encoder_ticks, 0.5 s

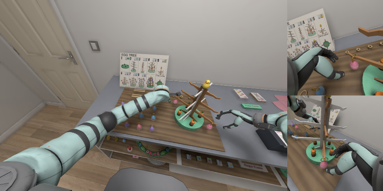R joints 8 50 12 107 108 -90 35, 428 -337 136, -11 51 -85, 98 22 0, 40, tips 12 13 105, 20 65 106, 6 66 105. L joints 58 9 -45 76 38 -84 110, 585 -75 105, 13 -44 -89, -96 -28 -1, 40, tips 13 -13 104, 20 -65 105, 6 -66 105. Torso joints 301. Base. Head 10 41. Camera 112 11 584, 70 13 -70, 17 -99 -1
2140,2618,2184,3267,3277,1026,2450,40,12,13,105,20,65,106,6,66,105,2705,2149,1541,2912,2484,1095,3297,40,13,-13,104,20,-65,105,6,-66,105,301,0,0,2048,2157,2510

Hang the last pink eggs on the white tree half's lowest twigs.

2157,2780,2196,3383,3466,981,2613,40,12,13,105,20,65,106,6,66,105,2606,2319,1599,3092,2569,1028,3289,40,13,-13,104,20,-66,105,6,-66,105,301,0,0,2048,2157,2510
